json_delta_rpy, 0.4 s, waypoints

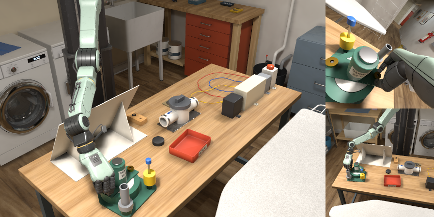R 727 -266 923, -4 0 -100, 99 14 -4, 10, tips 16 36 148, 21 77 150, 8 53 86, -14 50 76. Base. Camera 1600 -531 1819, -73 43 -53, 51 86 -1

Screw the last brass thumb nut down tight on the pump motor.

{"arm": {"position": {"x": -1.0, "y": 0.5, "z": 0.4}, "rotation": {"roll": -0.2, "pitch": 0.1, "yaw": -0.4}, "grip": 0.14, "thumb": {"thumb_x": 3.2, "thumb_y": -4.0, "thumb_z": 0.7}, "index": {"index_x": -0.8, "index_y": 3.1, "index_z": 0.3}, "middle": {"middle_x": 0.0, "middle_y": 0.0, "middle_z": 0.1}, "ring": {"ring_x": 0.0, "ring_y": 0.0, "ring_z": -0.6}}}
